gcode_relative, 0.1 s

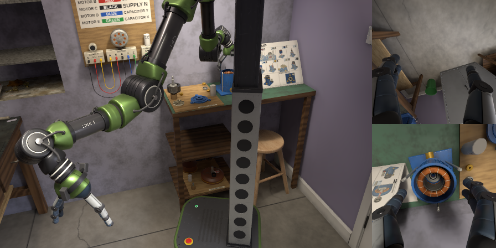R -2 -661 160, 3 -1 -100, 94 35 2, 112, tips 0 -65 146, 12 64 147, -12 64 147. L 298 723 209, 0 0 -100, -100 0 0, 126, tips 0 75 145, 12 -74 147, -12 -74 147. Base. Camera -110 1235 806, 19 -85 -49, -98 -19 -5

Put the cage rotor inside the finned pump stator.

T1 G91 G1 X2.5 Y1.6 Z4.0 A-0.1 B0.0 C0.5 S109.6
T1 M100 (thumb) 0.0 4.0 0.0
T1 M100 (index) 0.0 -4.5 0.0
T1 M100 (middle) 0.0 -4.5 0.0
